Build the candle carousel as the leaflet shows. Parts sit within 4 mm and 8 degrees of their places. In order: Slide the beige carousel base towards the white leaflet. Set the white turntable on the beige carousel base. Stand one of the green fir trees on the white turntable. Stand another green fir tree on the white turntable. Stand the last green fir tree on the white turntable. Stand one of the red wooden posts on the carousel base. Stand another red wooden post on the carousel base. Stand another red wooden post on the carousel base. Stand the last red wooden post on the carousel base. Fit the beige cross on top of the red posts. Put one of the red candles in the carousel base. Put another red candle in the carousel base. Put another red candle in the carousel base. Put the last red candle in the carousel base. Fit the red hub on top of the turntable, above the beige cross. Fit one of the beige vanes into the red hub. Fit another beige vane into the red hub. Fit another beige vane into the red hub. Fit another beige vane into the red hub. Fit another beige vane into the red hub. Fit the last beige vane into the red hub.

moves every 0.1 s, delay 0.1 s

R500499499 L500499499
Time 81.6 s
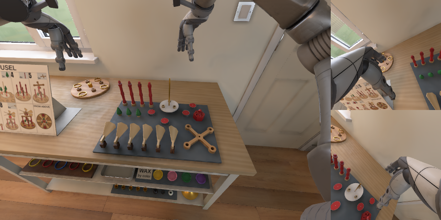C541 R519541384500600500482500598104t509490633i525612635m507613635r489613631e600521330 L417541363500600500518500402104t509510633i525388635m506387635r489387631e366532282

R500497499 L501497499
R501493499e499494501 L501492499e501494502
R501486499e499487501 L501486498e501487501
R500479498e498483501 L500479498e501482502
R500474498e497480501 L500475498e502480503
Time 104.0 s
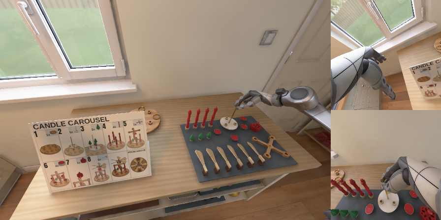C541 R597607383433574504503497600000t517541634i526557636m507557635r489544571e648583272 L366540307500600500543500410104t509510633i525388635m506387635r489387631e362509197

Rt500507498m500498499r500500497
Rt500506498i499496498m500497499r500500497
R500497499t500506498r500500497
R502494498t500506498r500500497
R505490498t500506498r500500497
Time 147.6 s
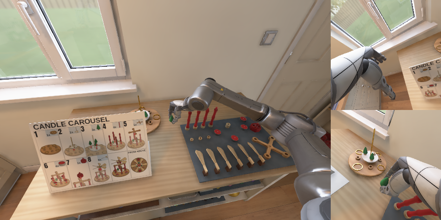C541 R507621373477597493458497591011t515531634i516568636m507549567r489547560e610586323 L366541307500600500543500410104t509510633i525388635m506387635r489387631e363509197

R460495532501498501500t501512497
R459496531501498501500t501512497
R459496531501498501500t501512497
R460498531501498500500t500512497
R461503529t500512497
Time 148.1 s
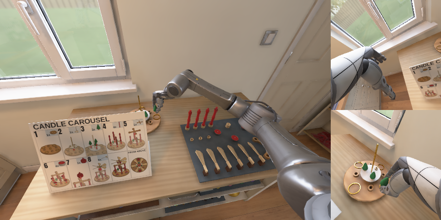C541 R484619390477597491453497588011t515531634i516568636m507549567r489547560e585584335 L366541307500600500543500410104t509510633i525388635m506387635r489387631e363509197

R462509525502499501500t500512497
R468516519502498501500t500512497
R476519514t500512497
R487516508t500512497
R496511503t500512497
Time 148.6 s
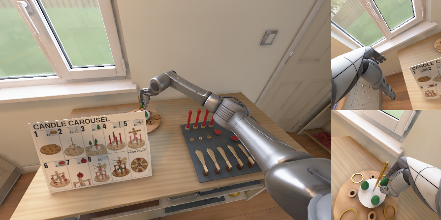C541 R464625402478597491450497587011t515531634i516568636m507549567r489547560e562583339 L367541307501600500543500410104t509510633i525388635m506387635r489387631e363509196

R500505500t500512497
Rt500512497
Rt500512497
Rt500512497
Rt500512497
Rt500512497
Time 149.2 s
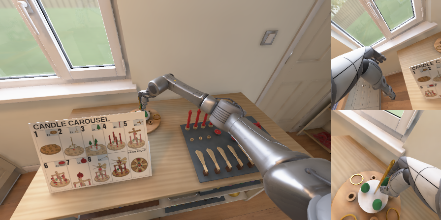C541 R463628403478597492450496587011t515531634i516568636m507549567r489547560e560584339 L367541307501600500543500410104t509510633i525388635m506387635r489387631e363509196

R502499499t500512497
R503499499t500512497
Rt500512497
Rt500512497
Rt500512497
Rt500512497
Rt500512497
R500500500499500500500t500512497
R500502500t500512497
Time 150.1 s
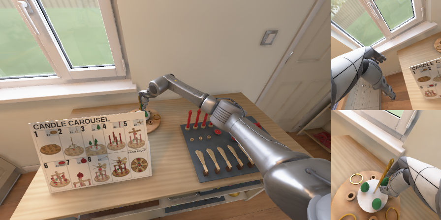C541 R463628403478597492450496587011t515531634i516568636m507549567r489547560e561584339 L367541307501600500543500410104t509510633i525388635m506387635r489387631e363509196

R500505500t500512497
R500506500t500512497
R501506499499500500500t500512497e494507497
R501505499t500512497e495506497
R501503499t500512497
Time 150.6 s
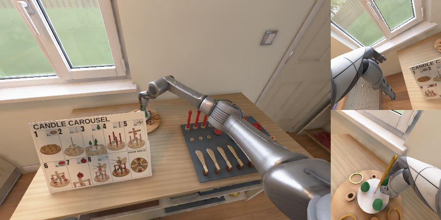C541 R463631404478597490450498587011t515531634i516568636m507549567r489547560e559586338 L367541307501600500543500410104t509510633i525388635m506387635r489387631e363509196

R501501499t500512497
R501500499t500512497
Rt500512497
Rt500512497
Rt500512497
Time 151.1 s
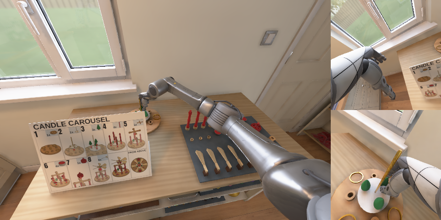C541 R463632404478597490450498587011t515531634i516568636m507549567r489547560e559587338 L367541307501600500543500410104t509510633i525388635m506387635r489387631e363509196

Rt500506499i501494499
Rt500501500i500499500
Rt500499500i500501500
hold
Rt500499500i500501500
Rt500499500
Rt499495500i500505500m500500501
